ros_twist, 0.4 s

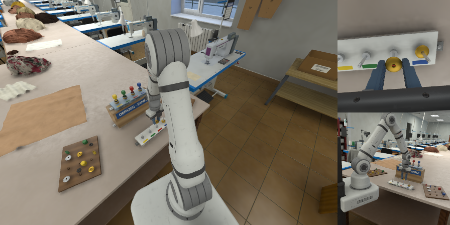R 502 -58 88, 0 0 -100, 30 -95 0, 29. Base. Camera -6 113 730, 61 -32 -73, -46 -89 0

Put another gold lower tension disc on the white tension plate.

twist: {linear: {x: 0.000, y: 0.000, z: -0.011}, angular: {x: 0.00, y: 0.00, z: 0.00}}
gripper: {position: 0.016}
cmd_vel: {linear: {x: 0.000, y: 0.000}, angular: {z: 0.000}}
